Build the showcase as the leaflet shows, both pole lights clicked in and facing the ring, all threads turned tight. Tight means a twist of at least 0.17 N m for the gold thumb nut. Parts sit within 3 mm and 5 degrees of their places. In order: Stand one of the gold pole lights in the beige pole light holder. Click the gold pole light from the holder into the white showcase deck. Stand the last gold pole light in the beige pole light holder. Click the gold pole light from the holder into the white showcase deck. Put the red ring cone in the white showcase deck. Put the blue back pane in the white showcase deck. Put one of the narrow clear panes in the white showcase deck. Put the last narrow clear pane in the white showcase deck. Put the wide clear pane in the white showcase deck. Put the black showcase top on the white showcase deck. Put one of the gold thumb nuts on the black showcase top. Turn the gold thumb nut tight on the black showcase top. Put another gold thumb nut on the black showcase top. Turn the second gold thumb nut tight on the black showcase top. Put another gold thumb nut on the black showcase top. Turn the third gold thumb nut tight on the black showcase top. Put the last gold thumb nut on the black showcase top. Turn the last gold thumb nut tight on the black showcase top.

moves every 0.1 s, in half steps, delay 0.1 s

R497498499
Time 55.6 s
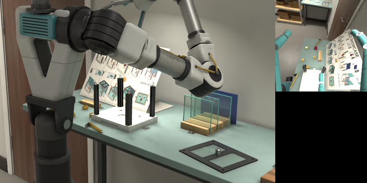C517 R479560693439551560578531554175t500404700i583548700m417548700e553597611

R496502498496504500500t500506500i495497500m505497500
R495510496491508501500t500512500i490494500m510494500
R492524491481516500500t500512500i490494500m510494500
R490538488472526501500t500511500i491495500m509495500
R486552485463540502500t500511500i490495500m510495500
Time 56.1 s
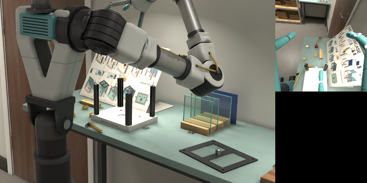C517 R479565692443557560582536544151t500419700i571541700m429541700e554595610

R484566482454552503500t500511500i491495500m509495500
R482582476450564503500t500511500i491495500m509495500e504476514
R481592474447576503500t500511500i491494500m509494500e507462522
R480596475453584501500t500511500i491494500m509494500e517436523
R480592475461584501500t500511500i490494500m510494500e521412522
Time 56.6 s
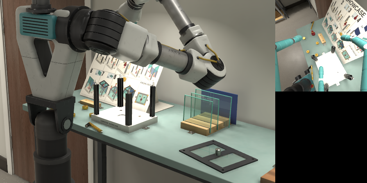C517 R477584687471577557588544485114t500438700i556532700m444532700e556587614

R483584477471578499500t500511500i490495500m510495500e519410526
R485570481478568499500t500511500i490495500m510495500e508420531
R489556486486554500500t500512500i490494500m510494500e501432528
R491540489490540499500t500512500i490494500m510494500e501444521
R493524493494524499500t500512500i490494500m510494500e502462511
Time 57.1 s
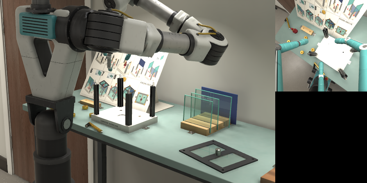C517 R477599683496586552571538441081t500455700i541524700m459524700e557572621

R495510496497512499500t500512500i489494500m511494500e504480502
Rt500512500i489494500m511494500
Rt500511500i489494500m511494500
Rt500506500i495497500m505497500
Rt500503500i495497500m505497500
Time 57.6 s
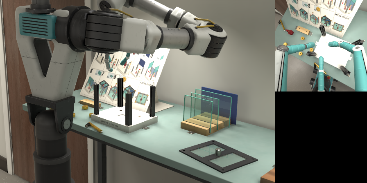C517 R477602682501586550566537435041t500475700i524514700m476514700e557567623

Rt500505499i495497499m505497499
R494498499t500509498i489493497m511493497
R493496500t500499500i500499500m500499500
R492496498i503502501m497502501
hold
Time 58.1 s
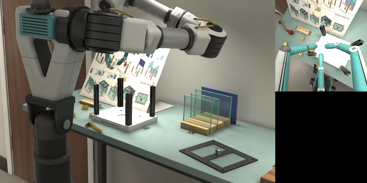C517 R476602682501586550566537435032t500477699i519511699m480511699e556567624

hold
R497498499
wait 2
R497500499
Re506500484
Re507494481
Re507488477
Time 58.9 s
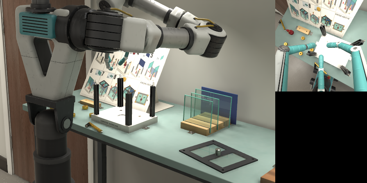C517 R476601682501586550566537435035t500476700i521512700m479512700e556566623

R496502498e507488477
Re506484475
Re506484475
Re506482475
R497498499e507484477
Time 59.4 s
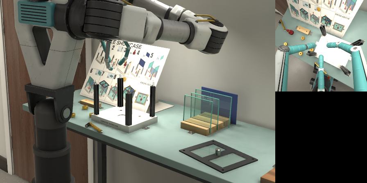C517 R476602682501586550567537435035t500476700i521512700m479512700e557562619

Re506486480
R497496499
hold
hold
R496498500
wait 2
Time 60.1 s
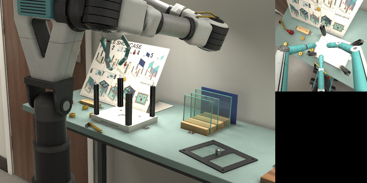C517 R476602682501586550566537435035t500476700i521512700m479512700e557561618

hold
R495502496497488492500t500503500i498498500m502498500
R493510493493476485500t500505498i494496498m506496498
R487520487487454473500t500518494i477487491m523487491
R484530482482436464500t500502499i497499499m503499499
R479540478477414456500t500511497i486492495m514492495
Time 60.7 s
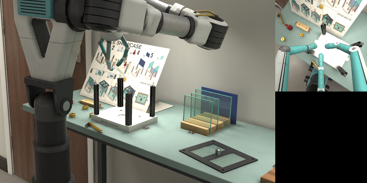C517 R476604681501588547577529443015t500484697i512507696m488506696e556559619

R477548474471398450500t500492504i511506505m489506505
R475554471468388449500i509505504m491505504
R476556470465382451500t500491503
R476558470462380458500
R476560470460378464500
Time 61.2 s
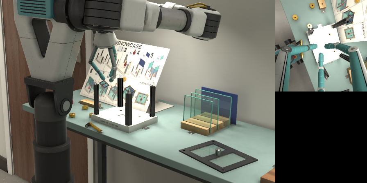C517 R471616673506596527597488521025t500480699i517509699m483509699e550552630

R475564471457378470500
R475566471453378475500
R476568473451378482500
R476570473448378488500
R476574473447378495500
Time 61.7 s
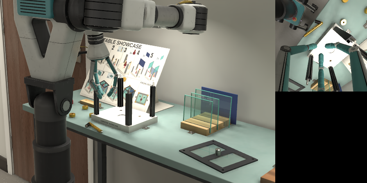C517 R467630666512599504545490589026t500480699i517510700m483510700e543552639

R476574473446382501500
R478568476449394506500
R480558480453408508500
R485544484463430509500
R489532486473450510500
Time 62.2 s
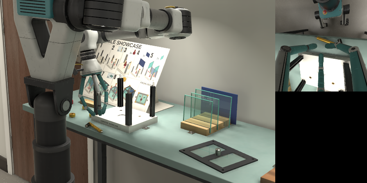C517 R463646659520595477458530586026t500480699i517510700m483510700e529559648

R492518491485472507500
hold
hold
hold
Rt500484500i498499500m502499500
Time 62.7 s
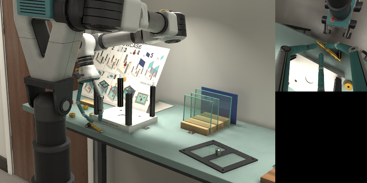C517 R462649657521593471443536574026t500480699i517510700m483510700e528561649

Rt500483500
Rt500486500
hold
hold
hold
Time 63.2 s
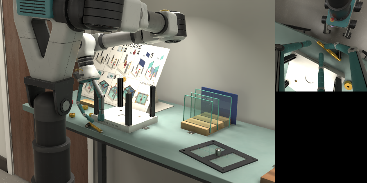C517 R462649657521594472443535574035t500462700i515509699m485509699e528561649

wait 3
R497516499499498498500
R497536499499496498500
R497546499
R498544501
R500526500
R499512498
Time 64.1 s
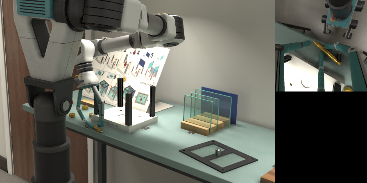C517 R462657657522593471442536573035t500462700i515509699m485509699e526565649

hold
Ri501501500m499501500
Rm499502501
Rt500511500i490495499m510496499
Ri486493495m514493495
Rt500511500m513494495
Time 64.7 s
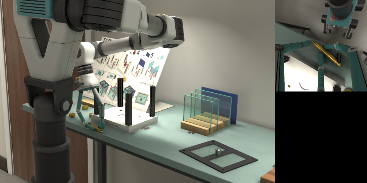C517 R462658657522593472442536573025t500468700i511506699m489506699e526565649

Ri491497496m509497496
Rt500503500i492500498m508500498
Rt500503500
hold
hold
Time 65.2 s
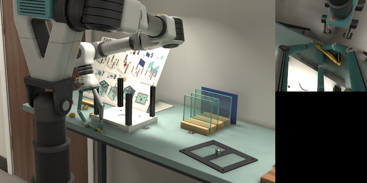C517 R462658657522593471442536573018t500476700i510504698m490504698e526565649

Rt500502499
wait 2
R497480499t500497501
R497460499t500495501
R498450501t500494501
R497454499t500499500
R497468499t500502500
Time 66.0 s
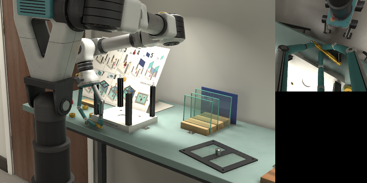C517 R462652657522593472442536573020t500472700i510504698m490505698e527561649

Rt500503500
hold
hold
hold
R497472499
R497444499
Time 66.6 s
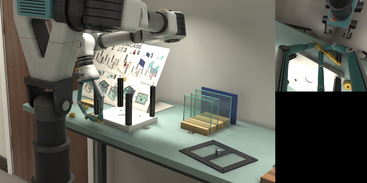C517 R462649657522593471442536573018t500475700i510504698m490505698e528560649

R497408499
R496388500502500499500
R496370505504502500500e511400507
R494366513512506497500e503388508
R489382542532516491500e496384509
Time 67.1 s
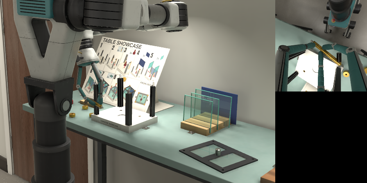C517 R462627658522594473443535574018t500475700i510504698m490505698e530543651

R482406573556526488500e486402509
R478434597575536488500e478412509
R475450610586540490500e470426512
R475468618592542496500
R474480620595540501500
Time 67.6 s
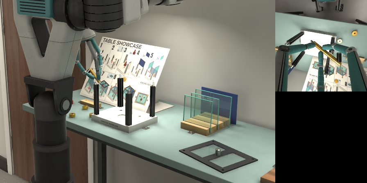C517 R460611675527596508461503592018t500475700i510504698m490505698e526527653

R475494622598540509500
R477508624600536515500
R478520625600532520500e447544531
R477534624598526523500
R479556608588520523500
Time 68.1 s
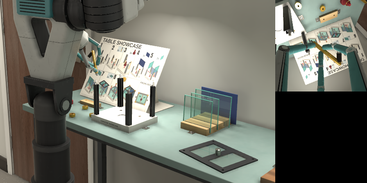C517 R455609710533566567493431572018t500475700i510504698m490505698e512528660

R480578588572514521500
R488600555547506515500
R493616526524502508500
R499620506e463572505
R499614498e452552507
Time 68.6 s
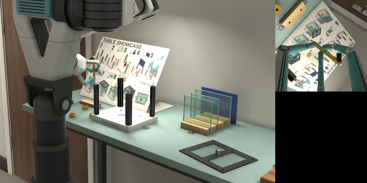C517 R452626726533538586508408538018t500475700i510504698m490505698e501548664

R499590498e457532506
R499566498e464526504
R499538498e478514502
R499516498500500500500e491506501
hold
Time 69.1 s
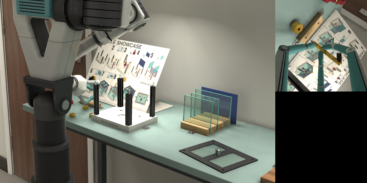C517 R452643726533538587508408537018t500475700i510504698m490505698e493553665

hold
hold
hold
R499498498
R501498497
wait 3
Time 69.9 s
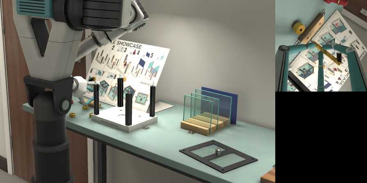C517 R453643726533538587508408537018t500475700i510504698m490505698e494553665

R497506499500502500500
R496514498498504501500
R496520498
R498518497500504500500
R499516498
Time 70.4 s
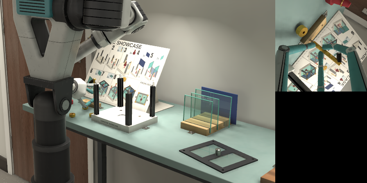C517 R452646726534538586509408538018t500475700i510504698m490505698e493555665

R499514498e488508500
R499510498
hold
hold
hold
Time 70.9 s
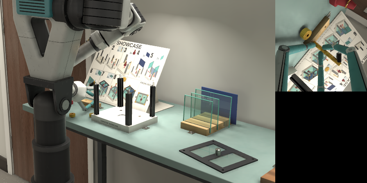C517 R453648726535538586509408537018t500475700i510504698m490505698e491557665

Ri494499498m506499498
R497498499i498500500m502500500
Rt500499500i501500500m499500500
Rt500498500i501501500m499501500
Rt500497500i501501500m498501500
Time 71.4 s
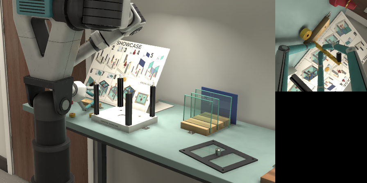C517 R453648726535538586509408537020t500474700i511504698m489505699e491557665

Rt500497500i502502500m498502500
Rt500495500i506504500m494504500
Rt500493500i511507501m489507501
Rt500493500i510507501m490507501
Rt500493500
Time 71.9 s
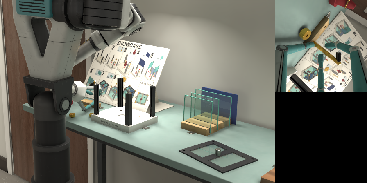C517 R453648726535538586509408537039t500471699i522511699m478512699e491557665

Rt500493500
Rt500492500i501501500
Rt500492501
Rt500492501
R499500498498500504500t500492501
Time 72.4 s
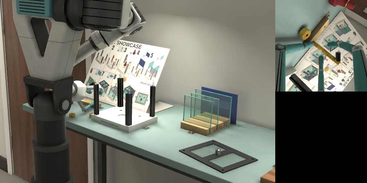C517 R453648726535538586509408537044t500469698i524513699m476514699e491557665

R498496501483506518500t500491502
R499492506469512536500
R500486512452520552500t500491502
R500482514442528562500
R497478518440536566500
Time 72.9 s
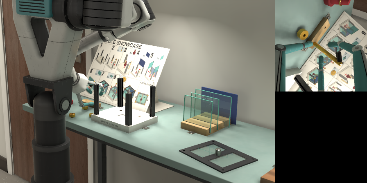C517 R453648726531561573531421553046t500466700i524514699m476514699e500552664

R497476521443548567500t500502500
R500480519453566568500t500508499
R503484517462586567500t500510499
R506488513467602561500t500507499
R507490512468612551500t500504500
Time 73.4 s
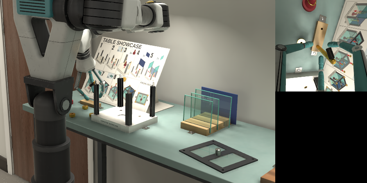C517 R452647727513595529590477537044t500470699i524514699m476514699e514556658

R506492510469610541500
R505494508470604531500
R504496507475584520500
R502496503481562512500
R498498501489534505500
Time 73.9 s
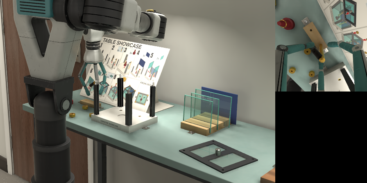C517 R453646728501600502595500469043t500472700i524514699m476514699e510562658

hold
hold
hold
Rt500503500i498499500m502499500
Rt500509500i493496500m507496500
Rt500512500i490494500m510494500
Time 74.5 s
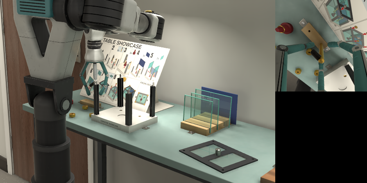C517 R453646727500600500593500463042t500473700i524513699m477514699e509563658

Rt500512500i490494500m510494500
Rt500502500i494497500m505497500
Rt500505498i494497498m506496498
Rt500503500i499500500m502499500
Rt500504500i497498500m503498500
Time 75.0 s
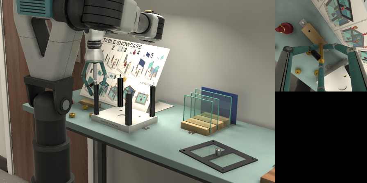C517 R453646727500600500593500463014t500486699i511506699m489506699e509563658

Rt500499501i501501501m499501501
Rt500505498i492496497m508496497
Rt500511495i485491493m515491493
Rt500515494i480489491m520489491
hold
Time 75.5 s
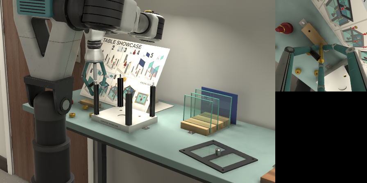C517 R453646727500600500593500463007t500490698i509505698m492505698e509563658

Rm518489492
R497496499
R497482499
R497466499
R497456499
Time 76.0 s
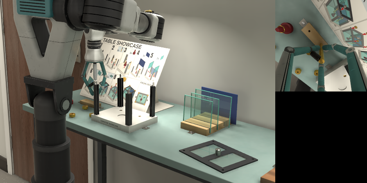C517 R453646727500600500593500463006t500491698i509505698m492505698e509562658

R499460498
R499472498
hold
hold
hold
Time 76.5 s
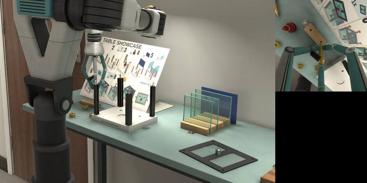C517 R453638727500600500593500463006t500491698i509505698m492505698e510559659

R497474499e502498499
R497444499
R499408498
R506388491
R530388469500496500500
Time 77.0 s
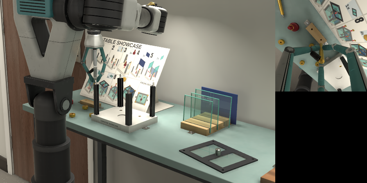C517 R454625727500600500593500463006t500491698i509505698m492505698e512553659

R555404444499492498500
R579430419499488498500
R592454406497488499500
R598472400497486499500
R601486401497486499500
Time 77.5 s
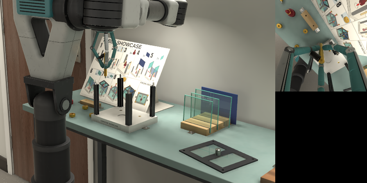C517 R468611713501600501595499470006t500491698i509505698m492505698e528547652

R600498399497486499500
R598510400497486499500
R596522401499486498500
R594532405499486498500
R581556418499488498500
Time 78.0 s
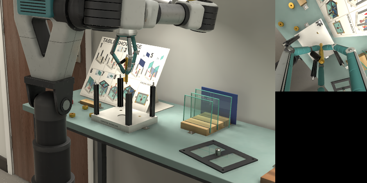C517 R493614689501600501598499481006t500491698i509505698m492505698e554549626

R564578433497490499500
R538596459
R516602480
R501588494
R496566498
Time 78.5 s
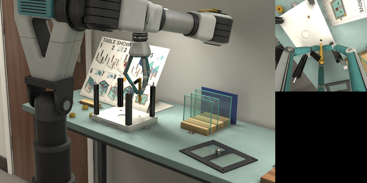C517 R502631680501600500599499486006t500491698i509505698m492505698e560556614

R496536500
R497516499
hold
hold
hold
R497506499
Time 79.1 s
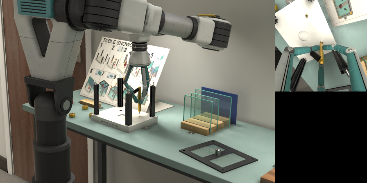C517 R502638680501600500599499486006t500490698i509505698m492505698e559560614

R500516500503498501500
R500522500
R499522498
hold
hold
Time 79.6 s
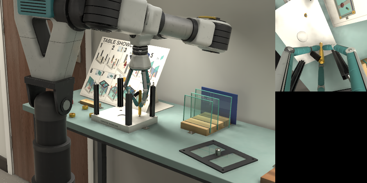C517 R502643680501600501599499486006t500491698i509505698m492505698e559562613

hold
R497498499
hold
Rt500516494i477488489m522486489
R497504499t500526489i465481481m534479481
R497510499t500527488i463480479m536478479
R497514499t500528487m536479478
R497516499i464479479
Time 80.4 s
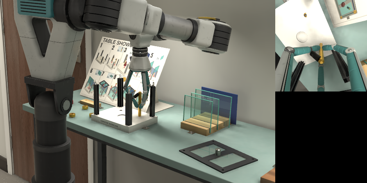C517 R502644680501600501599499486005t500491698i508505698m492504698e559563613

R497522499t500527488
R499526498
hold
hold
R499514498
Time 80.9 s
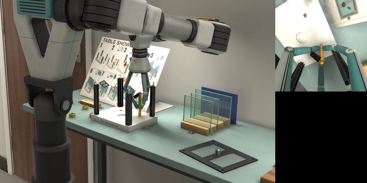C517 R502644680501600501599499487005t500492697i507505697m492504697e559563613

R499504498
R499496498
R499490498
R496488498t500528487m536479479
R496490498
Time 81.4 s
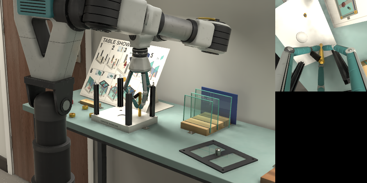C517 R502644680501600501599499486005t500491697i508505698m492504697e559563613

hold
hold
Rt500514494i481489491m519489491
Rt500501500i499500500m500500501
R497490499t500499500i501500500m499500500
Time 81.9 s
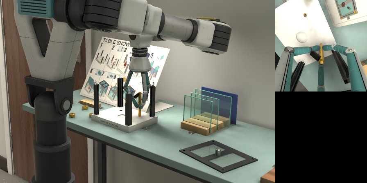C517 R502644680501600501599499486007t500490698i509506698m491505698e559563612

Rt500499500i501501500m499501500
Rt500499499i501501499m499501499
Rt500498499i501501499m499501499
Rt500489501i508504500m492505500
Rt500489502i510505501m491505501
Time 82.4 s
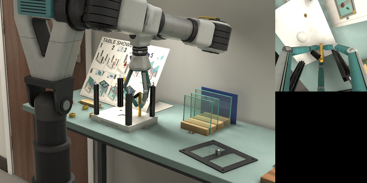C517 R502643680501600501599499486017t500485697i512508698m487507698e559562613

Rm492505501
Rt500497501i504502501
Rm498501501
Rt500499500
Rt500499500
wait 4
R490496499
R483494499
